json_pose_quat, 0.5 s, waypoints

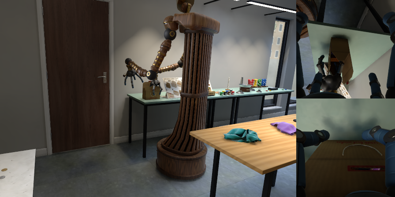R 481 -73 80, -7 4 -100, 93 37 -5, 103, tips 0 -61 179, 61 0 179, -1 62 179, -61 0 179. L 616 194 227, 4 -39 -92, 83 53 -19, 195, tips 0 110 179, 110 0 179, 0 -110 179, -110 0 179. Base. Camera -1118 2056 557, 61 -76 -20, -77 -63 3
{"right": {"position": [0.481, -0.073, 0.080], "rotation": [0.039, -0.563, -0.825, 0.005], "gripper": 0.103, "thumb": [0.000, -0.061, 0.179], "index": [0.061, 0.000, 0.179], "middle": [-0.001, 0.062, 0.179], "ring": [-0.061, 0.000, 0.179]}, "left": {"position": [0.616, 0.194, 0.227], "rotation": [0.109, 0.456, 0.868, -0.166], "gripper": 0.195, "thumb": [0.000, 0.110, 0.179], "index": [0.110, 0.000, 0.179], "middle": [0.000, -0.110, 0.179], "ring": [-0.110, 0.000, 0.179]}, "base": [0.000, 0.000, 0.000]}

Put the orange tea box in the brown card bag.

{"right": {"position": [0.480, -0.073, 0.120], "rotation": [0.022, -0.564, -0.826, 0.003], "gripper": 0.096, "thumb": [0.000, -0.057, 0.178], "index": [0.055, 0.000, 0.178], "middle": [0.000, 0.057, 0.178], "ring": [-0.056, 0.000, 0.178]}, "left": {"position": [0.633, 0.179, 0.210], "rotation": [0.113, 0.475, 0.856, -0.169]}}
